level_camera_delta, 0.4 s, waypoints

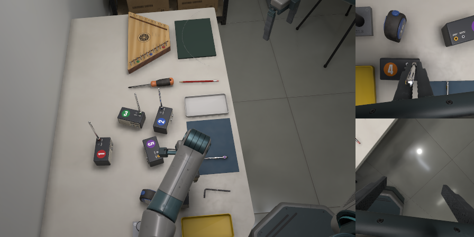R 363 914 945, 0 100 0, 77 0 64, 128. L -42 1054 377, -23 97 -4, -19 0 98, 9. Camera 1126, -4 86 51, 100 4 0

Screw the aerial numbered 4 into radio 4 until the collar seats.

R499500501500500500500 L498505494499613499491
